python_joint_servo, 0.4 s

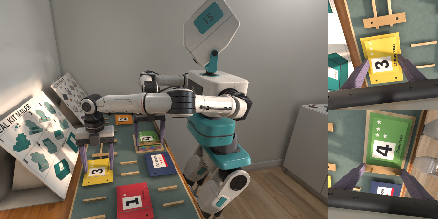R joints 94 -4 -86 84 -86 95 -3, 385 98 49, 0 0 -100, -100 -3 0, 105. L joints 104 25 -115 58 -69 82 120, 603 230 31, 0 0 -100, -100 -3 0, 84. Torso joints 305. Base. Camera 503 885 505, -21 -91 -35, -98 21 3
right.servo_j([1.645, -0.070, -1.497, 1.467, -1.503, 1.650, -0.057])
right.gripper.move(0.105)
left.servo_j([1.824, 0.436, -1.999, 1.008, -1.206, 1.431, 2.094])
left.gripper.move(0.084)
torso.move(0.305)
base.move(0.000, 0.000, 0.000)

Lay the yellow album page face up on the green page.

right.servo_j([1.640, -0.069, -1.500, 1.467, -1.506, 1.646, -0.058])
right.gripper.move(0.115)
left.servo_j([1.823, 0.436, -1.999, 1.007, -1.205, 1.431, 2.094])
left.gripper.move(0.078)
